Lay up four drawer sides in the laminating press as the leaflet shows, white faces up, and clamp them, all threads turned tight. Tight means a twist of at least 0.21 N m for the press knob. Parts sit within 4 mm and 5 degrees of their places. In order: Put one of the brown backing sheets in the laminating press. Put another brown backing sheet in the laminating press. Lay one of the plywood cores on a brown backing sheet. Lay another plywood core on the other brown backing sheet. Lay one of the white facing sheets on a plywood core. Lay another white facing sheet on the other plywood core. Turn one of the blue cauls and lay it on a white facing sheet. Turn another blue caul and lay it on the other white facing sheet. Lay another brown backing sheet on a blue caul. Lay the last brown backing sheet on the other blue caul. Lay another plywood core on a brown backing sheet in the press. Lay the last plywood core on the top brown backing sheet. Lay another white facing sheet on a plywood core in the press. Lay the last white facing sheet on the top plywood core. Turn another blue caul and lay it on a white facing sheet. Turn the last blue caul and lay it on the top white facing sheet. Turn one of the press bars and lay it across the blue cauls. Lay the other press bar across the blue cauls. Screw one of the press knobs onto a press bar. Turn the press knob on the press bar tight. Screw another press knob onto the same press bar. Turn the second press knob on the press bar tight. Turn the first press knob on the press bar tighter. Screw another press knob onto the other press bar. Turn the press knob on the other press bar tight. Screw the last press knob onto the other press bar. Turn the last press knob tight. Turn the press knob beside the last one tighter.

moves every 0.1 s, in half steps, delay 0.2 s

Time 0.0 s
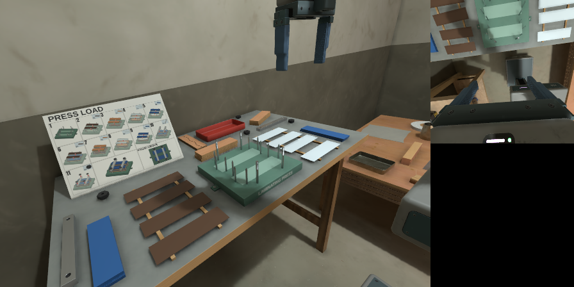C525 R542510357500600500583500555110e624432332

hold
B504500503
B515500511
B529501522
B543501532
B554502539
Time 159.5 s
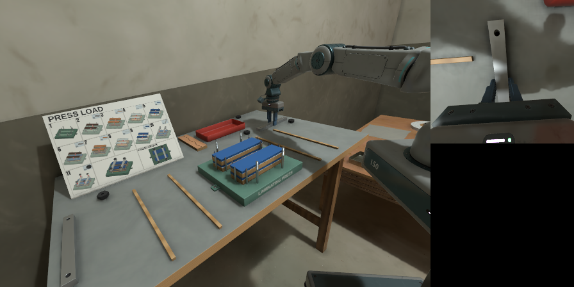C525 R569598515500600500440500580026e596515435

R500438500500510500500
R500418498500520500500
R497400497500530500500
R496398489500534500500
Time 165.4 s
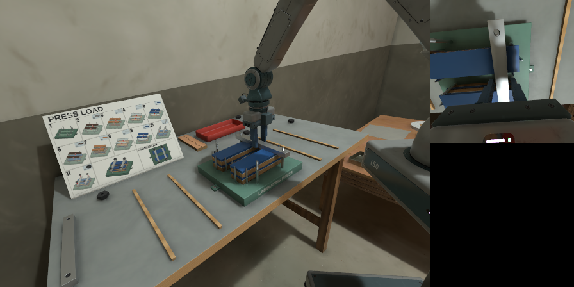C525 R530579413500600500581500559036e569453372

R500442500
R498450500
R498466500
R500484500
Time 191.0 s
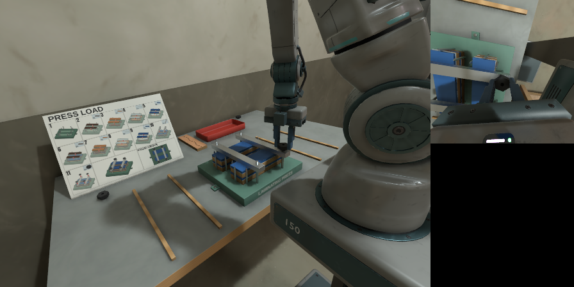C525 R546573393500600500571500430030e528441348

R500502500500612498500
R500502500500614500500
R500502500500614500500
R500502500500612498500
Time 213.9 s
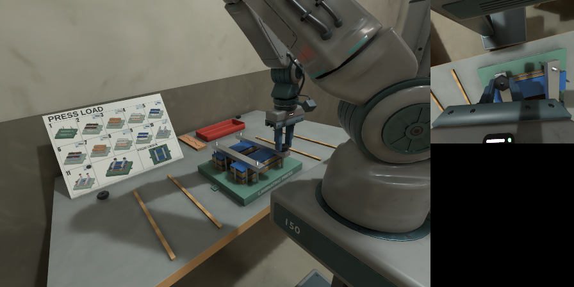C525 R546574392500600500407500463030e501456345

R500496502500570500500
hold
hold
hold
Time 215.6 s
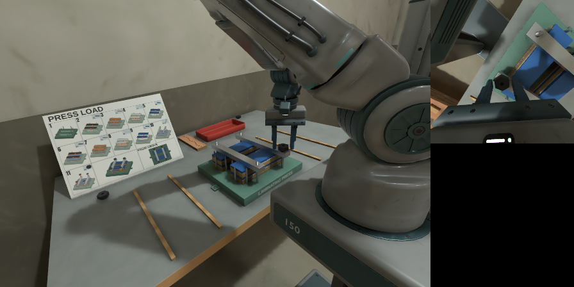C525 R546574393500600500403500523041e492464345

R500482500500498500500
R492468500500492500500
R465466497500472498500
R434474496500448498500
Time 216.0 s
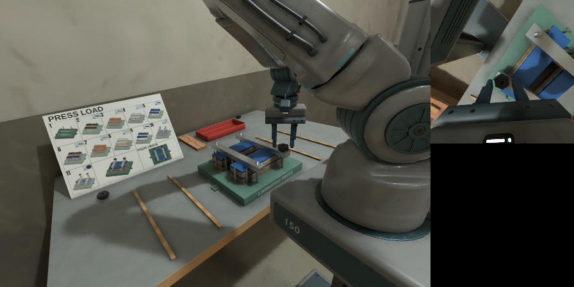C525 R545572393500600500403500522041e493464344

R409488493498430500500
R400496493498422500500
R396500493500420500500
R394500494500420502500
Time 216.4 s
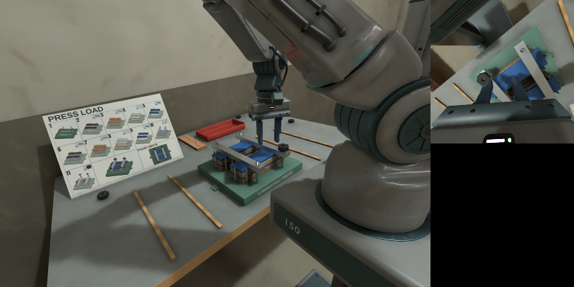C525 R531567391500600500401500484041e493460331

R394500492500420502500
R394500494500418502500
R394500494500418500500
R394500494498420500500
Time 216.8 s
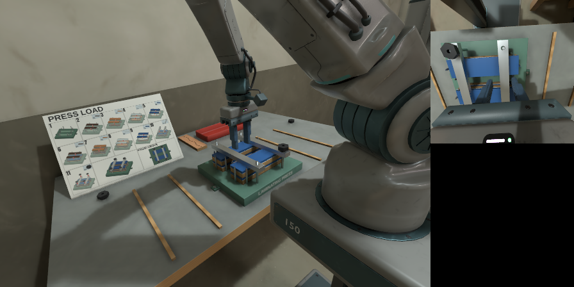C525 R509567390500600500426500433041e494457321

R394500494498420500500e494506491
R396500493498420502500e493508495
R396500491500420502500
R396500493500420502500
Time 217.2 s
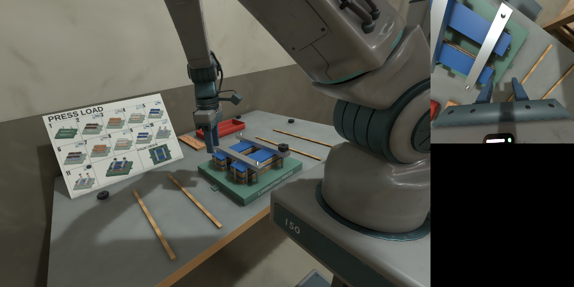C525 R487567388501600500476500403041e494458317

R394500494500420502500
R394502494498420500500
R394502494498418500500
R394500494500418502500
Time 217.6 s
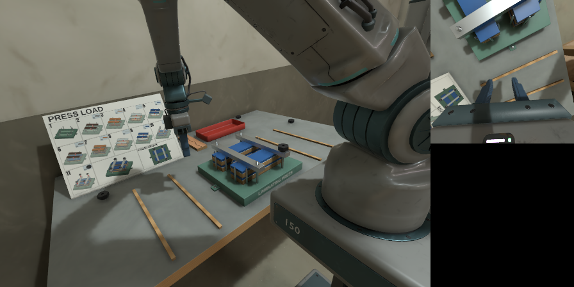C525 R466567387500600500533500406041e492460318

R396500493500420502500
R396500491498420502500
R394500494498420500500
R394500494500420502500
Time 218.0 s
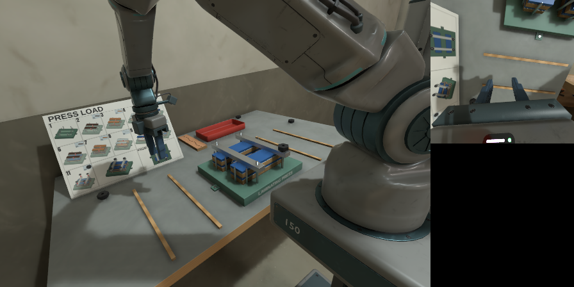C525 R444567385501600500580500440041e488465321

R394502494500420502500
R396502493498418502500
R394500494498418500500
R396500493500420502500
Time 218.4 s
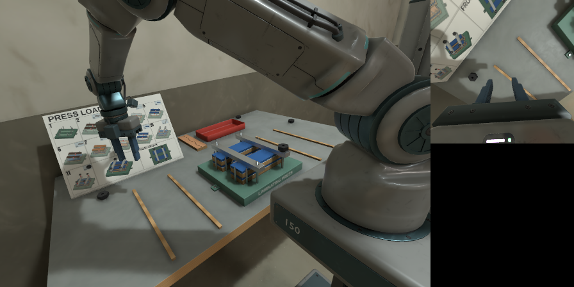C525 R422567383500600500600500493041e482473328

R400506493500420502500
R411516494498422502500
R438540497498426502500
R465562499500430502500
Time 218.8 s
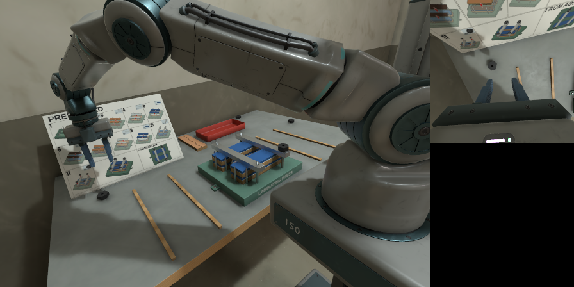C525 R401568382501600500587499550041e475487337

R487574499500434502500
R496572499500442502500
R500558500500458500500
R500538500500472500500e495522497
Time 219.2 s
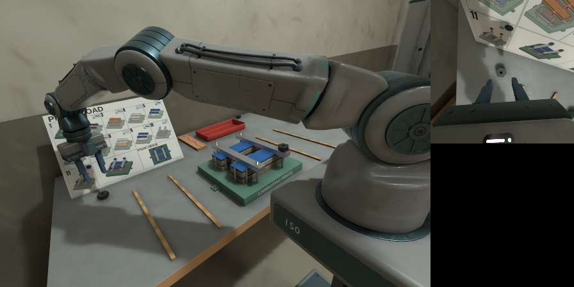C525 R395580381500600500553500585041e471501343

R500518500500486500500
hold
hold
hold
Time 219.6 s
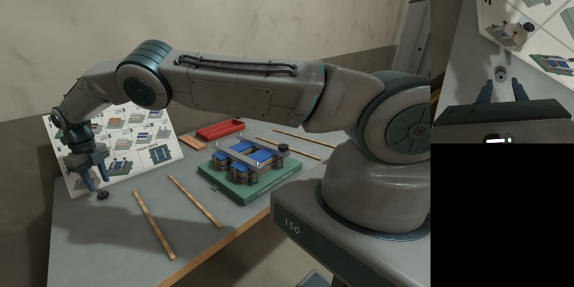C525 R395587381500600500537500593041e470506343

hold
R502514498500498500500
R501530494
R499540494
R499538496
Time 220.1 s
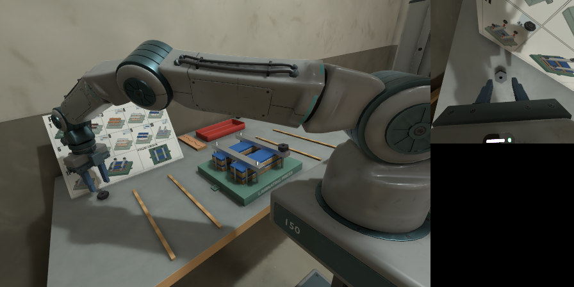C525 R395589381500600500537500593041e470506343

R500530500
R500524500
R500512500
hold
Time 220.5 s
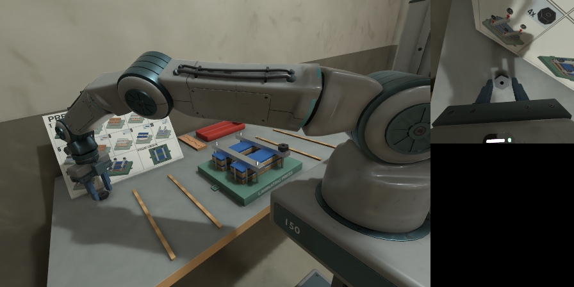C525 R395596381501600500537500593041e469511343

hold
hold
R500500500500500500475
hold
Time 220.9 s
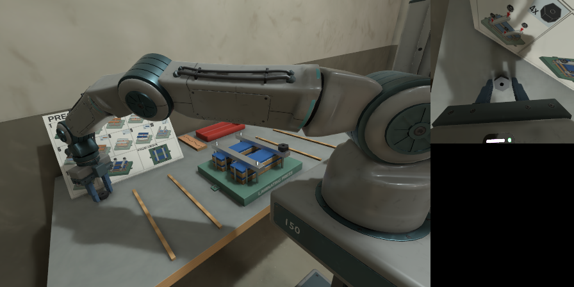C525 R395597381500600500537500593041e469511343

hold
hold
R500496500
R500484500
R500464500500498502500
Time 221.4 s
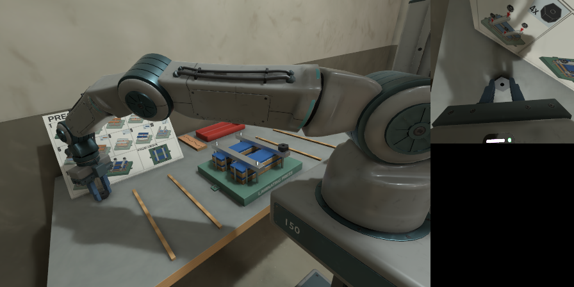C525 R395597381500600500537500593030e469511343

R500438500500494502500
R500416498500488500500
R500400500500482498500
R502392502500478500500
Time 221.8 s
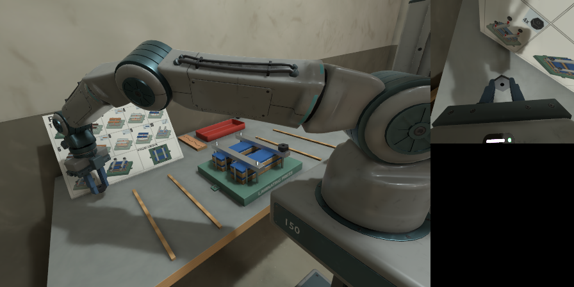C525 R395588381499600500534500594030e470506343

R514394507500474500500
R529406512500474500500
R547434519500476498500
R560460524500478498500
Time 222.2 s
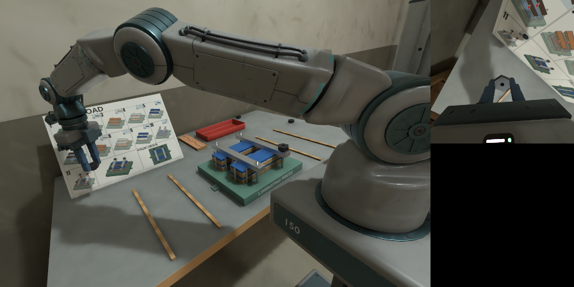C525 R396567381500600500518500598031e473495342

R565482527500482500500
R565492527500484500500
R563498526500486500500
R563498526500486500500
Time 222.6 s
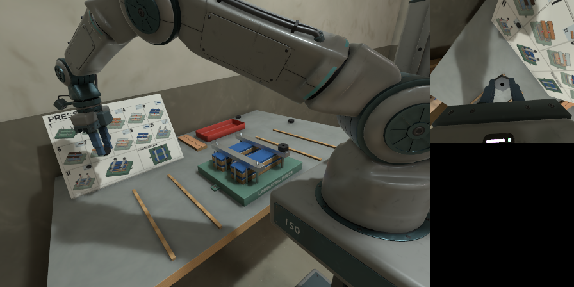C525 R408560387500600500503500600030e480480342

R563498526500486500500e527462502
R563498526500486498500e525466503
R561500526500488498500e526470507
R561500526500488500500
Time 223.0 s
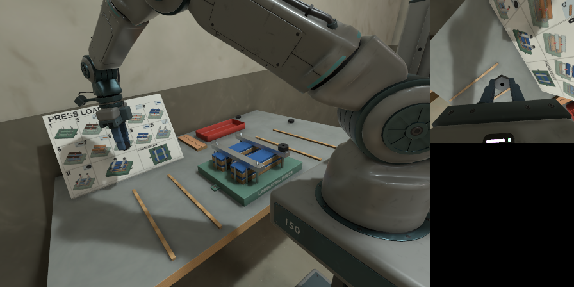C525 R421559392500600500493500600030e487470343

R563500527500486500500
R563498526500486500500
R561500526500486500500
R561500526500486500500
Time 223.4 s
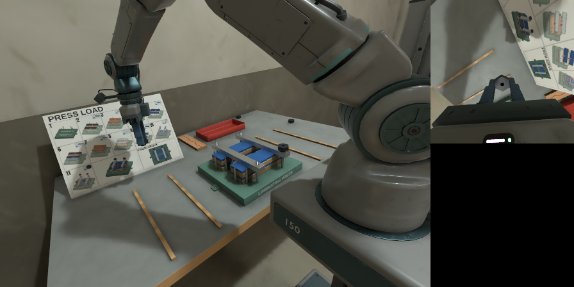C525 R434559398500600500483500599030e493464345

R563500526500486500500
R561498526500486500500
R561498526500486498500
R561500526500488498500
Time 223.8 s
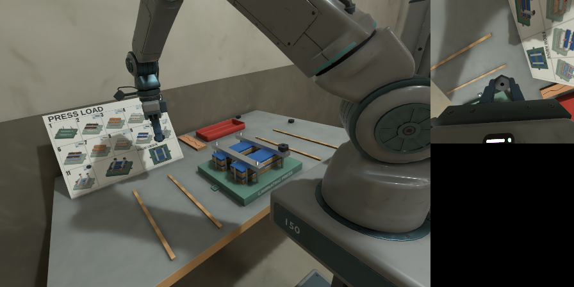C525 R447560403499600500474500596030e499459348

R561500526500488500500
R563500526500486500500
R563498526500486500500
R563500526500486500500
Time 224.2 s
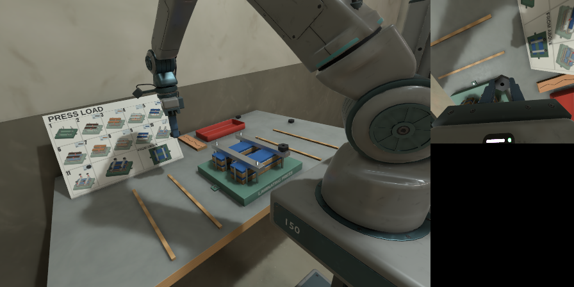C525 R459560409500600500465500594030e505455351

R561500526500486500500
R561500526500486500500
R561500526500486500500
R561498526500486500500
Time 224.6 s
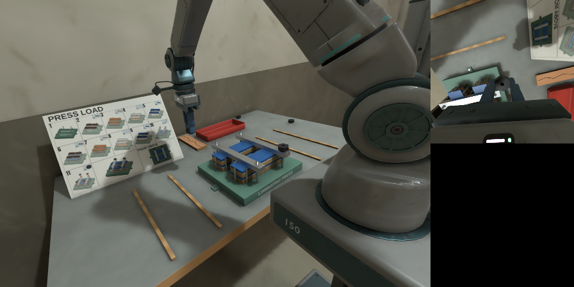C525 R472560414500600500455500589030e512452354

R563498526500488500500
R563500526500488500500
R563500526500486500500
R561500526502486500500
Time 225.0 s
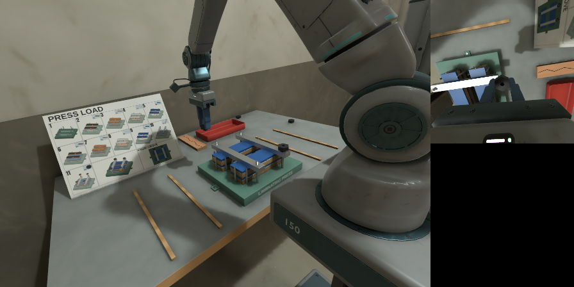C525 R485559420500600500447500585030e518449357

R561500526502486500500
R561500526500486500500
R561498526500486500500
R561500526500486500500
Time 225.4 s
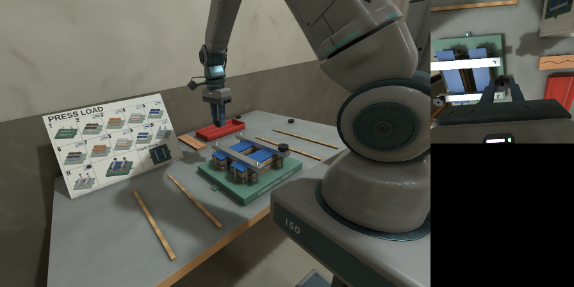C525 R497560425500600500439500579030e524448360

R560500524500486498500e519500514
R560500524500488498500e517500515
R549500520500490500500e517500511
R536500515500492500500
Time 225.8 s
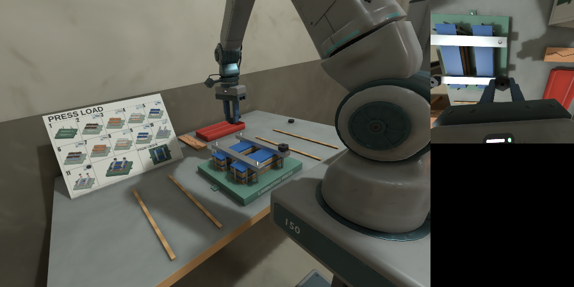C525 R510560430500600500431500572030e529447363

R518500508
hold
R500500500
hold
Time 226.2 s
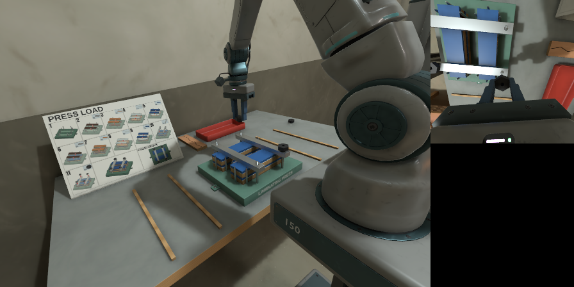C525 R516560433500600500428500569030e532448365

hold
R500510500
R502522498
R502536498
R500540500500500502500
R500536500
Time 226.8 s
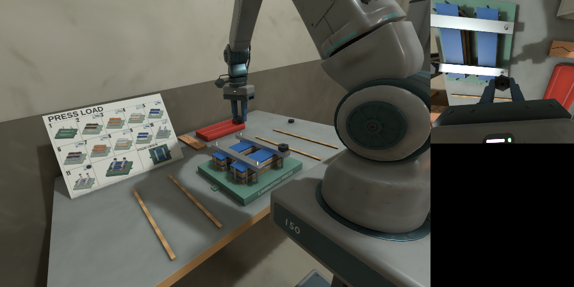C525 R516562433500600500428501569030e531448366

R500526500
R500514498
hold
hold
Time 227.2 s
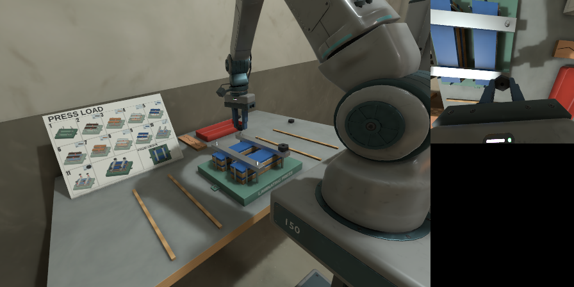C525 R516569433500600500428500569030e530451370

hold
R500504500
R500510500
R500514500
R500514500
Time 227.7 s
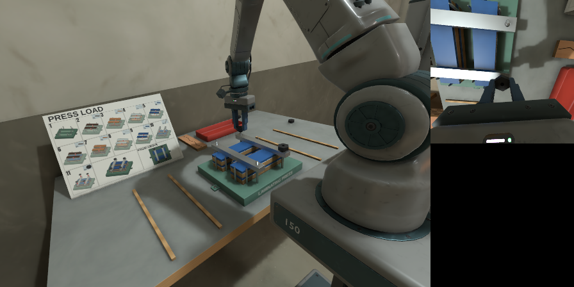C525 R516570433500600500428500569030e530451370

R500512500
R500512500
hold
hold
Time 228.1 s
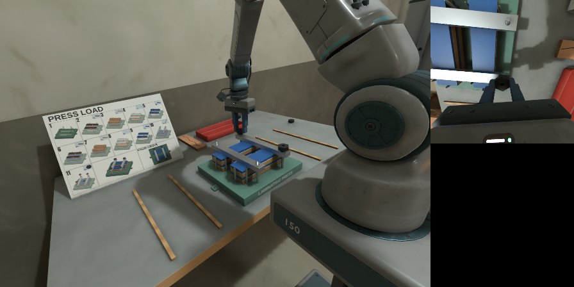C525 R516573433500600500428500569031e529453372

R500508500500544500500
R500508500500590498500
R500508502500612498500
R500508502500614498500
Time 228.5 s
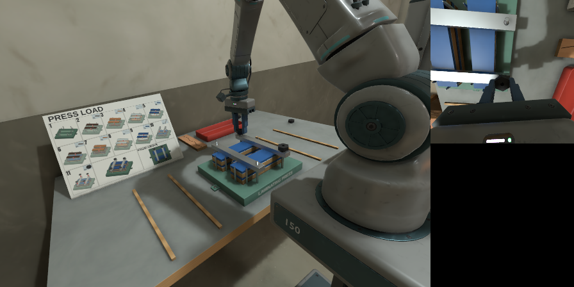C525 R516573433500600500435500576030e528453371

R500508502500614498500
R500508502500616498500
R502508502500616498500e452520488
R502508502500614498500e450522488
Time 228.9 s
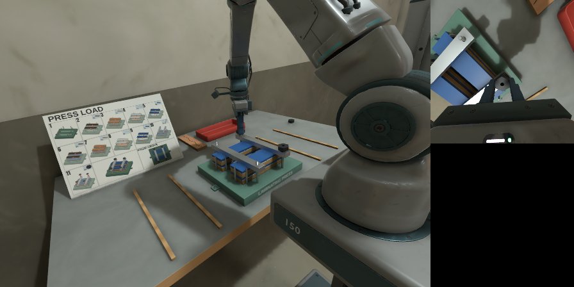C525 R516573433499600500509500600030e521454369

R502506502500614498500e453524490
R502506502498616498500
R502506502498616498500
R502506502498614498500
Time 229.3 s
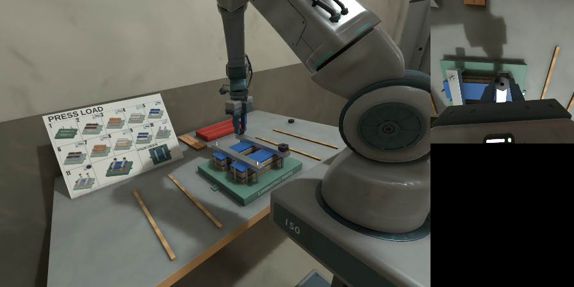C525 R516573433499600501578500562030e513458366

R502506502498614498500
R502506502500614498500
R502506502500616498500e453538490
R502506502500616498500
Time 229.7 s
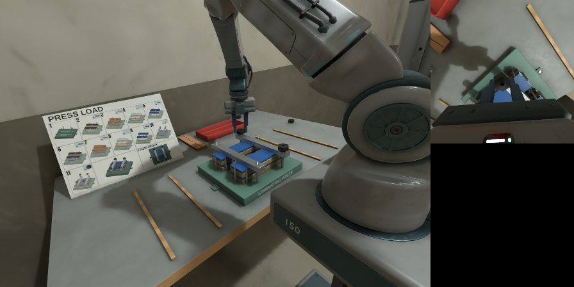C525 R516573433499600500599501487030e505462363

R502506502500616498500
R502506502500614498500
R502506502498614498500
R502506502498614498500e462544494
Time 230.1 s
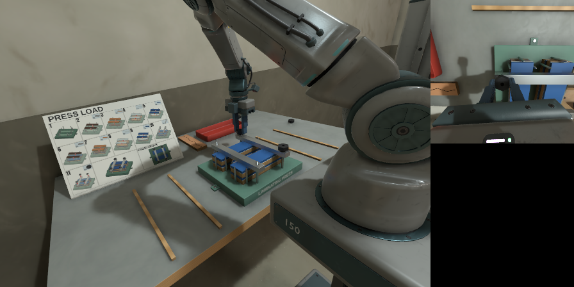C525 R516573433499600500558501419030e497468361

R502506502500616498500
R502506502500616498500
R503506503500614500500
R503504503500614498500e471544498
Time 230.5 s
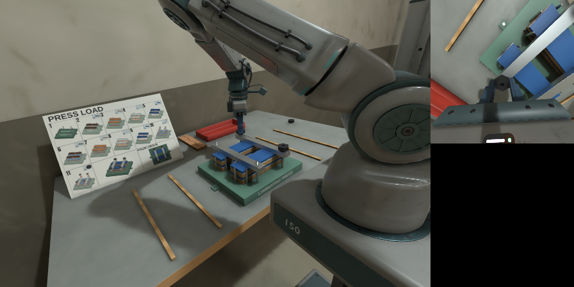C525 R516573433500600500482500402030e490476359

R503504503500614498500
R503504503500608500500
R503504503500570500500
R503504503500530500500
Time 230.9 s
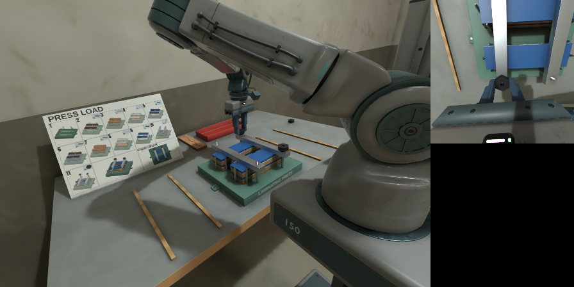C525 R516573433500600500417500445030e484483357

hold
hold
R500500502
hold
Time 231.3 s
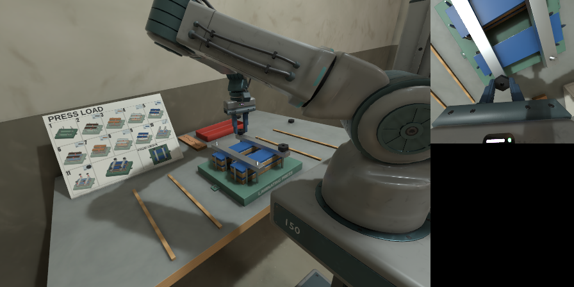C525 R516573433500600500404500473030e483485357

hold
hold
R500500500
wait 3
R500500500500500500513
hold
hold
R500502502500472500500
